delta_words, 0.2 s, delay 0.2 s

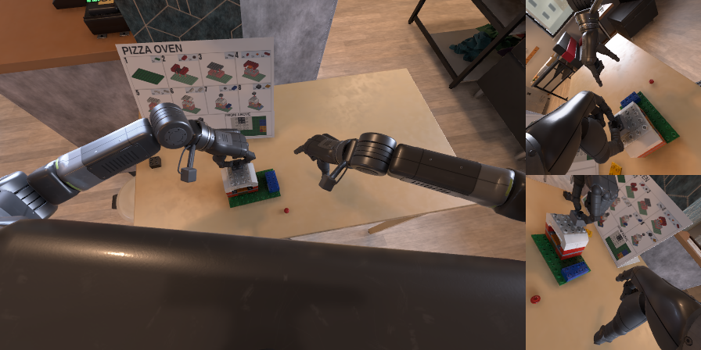R 136 600 289, -1 100 0, -65 -1 76, 72, tips 15 -12 123, 15 106 124, 6 44 74, -10 40 66, -21 39 60. L -72 578 282, 3 100 2, -98 3 -19, 8, tips 18 -30 107, 18 -61 109, 6 -44 68, -10 -41 60, -21 -40 55. Base. Head 5 66. Camera 693, 0 92 40, 100 0 0

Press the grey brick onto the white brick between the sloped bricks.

R near 1 tipaway 0t500500500i500500500m500500500r500500500l501500500 L down 1 near 2 ccw 1 close 3t499498499i500504498m500500500r500500500l500500500 B500500500
